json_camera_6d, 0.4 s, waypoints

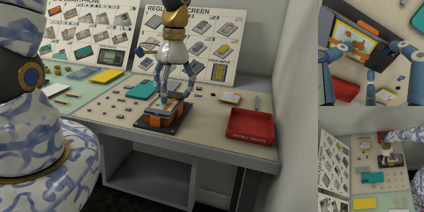R 31 -37 714, -5 93 38, 35 -34 88, 77, tips 0 -46 147, 41 23 147, -40 23 147. Base. Camera 324, 3 -91 -42
{"arm": {"position": [0.031, -0.037, 0.714], "rotation": [-0.936, -0.174, 0.305, 0.347, -0.337, 0.875], "gripper": 0.077, "thumb": [0.000, -0.046, 0.147], "index": [0.041, 0.023, 0.147], "middle": [-0.040, 0.023, 0.147]}, "base": [0.000, 0.000, 0.000]}

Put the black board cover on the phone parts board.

{"arm": {"position": [0.031, -0.037, 0.714], "rotation": [-0.936, -0.173, 0.306, 0.348, -0.339, 0.874], "gripper": 0.069, "thumb": [0.000, -0.041, 0.146], "index": [0.036, 0.021, 0.146], "middle": [-0.036, 0.021, 0.146]}, "base": [0.000, 0.000, 0.000]}
